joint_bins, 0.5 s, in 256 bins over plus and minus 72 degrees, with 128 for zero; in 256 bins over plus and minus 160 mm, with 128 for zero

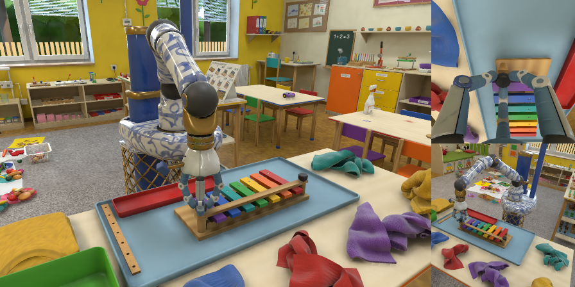R joints 43 52 24 70 -22 62 -156, 566 -284 90, 0 0 -100, -75 66 0, 24, tips 0 -20 146, 17 10 146, -17 10 146. Torso joints 464. Base. Camera 1041 -669 466, -70 63 -34, 67 74 1

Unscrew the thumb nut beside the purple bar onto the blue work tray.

128 129 127 124 129 131 130 16 128 128 128 128 128 128 128 128 128 128 128 128 128
